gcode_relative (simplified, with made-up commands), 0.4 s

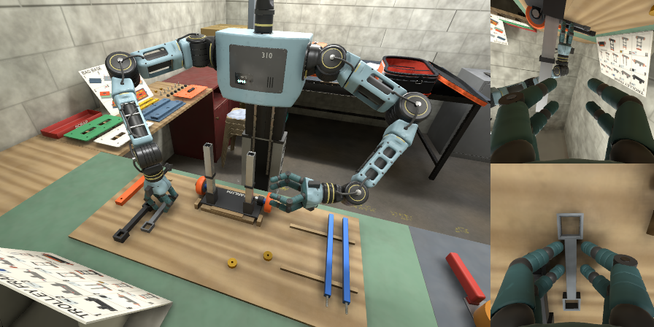R 443 -233 31, -5 0 -100, -3 100 0, 22, tips 19 -19 131, 19 19 131, -19 19 131, -19 -19 131. L 410 155 186, 22 -97 -6, 95 23 -21, 39, tips 18 28 131, 19 -28 131, -19 -28 131, -19 28 131. Base. Camera 927 222 652, -78 -24 -58, -31 95 3

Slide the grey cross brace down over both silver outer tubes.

T1 G91 G1 X0.5 Y0.3 Z-1.3 A0.0 B0.0 C0.0 S15.0
T1 M100 (thumb) 0.0 4.9 -0.2
T1 M100 (index) 0.0 -4.7 -0.5
T1 M100 (middle) 0.0 -5.6 -0.2
T1 M100 (ring) 0.0 6.3 -0.1
T2 G91 G1 X0.0 Y0.0 Z0.0 A0.0 B0.0 C0.0 S39.2
